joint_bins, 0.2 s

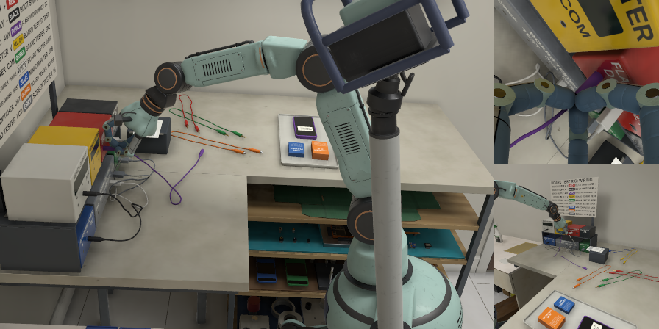R joints -1 9 91 16 34 36, 614 51 1003, 57 17 -80, 61 -74 28, 3, tips 0 -10 131, 7 4 129, -8 6 132. Torso joints 114. Base. Camera -29 1102 1683, 24 -83 -51, -95 -31 6

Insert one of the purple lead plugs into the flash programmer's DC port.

129 126 130 129 128 127 39 128 126 128 130 129 129 124 130 129 128 128 128 128
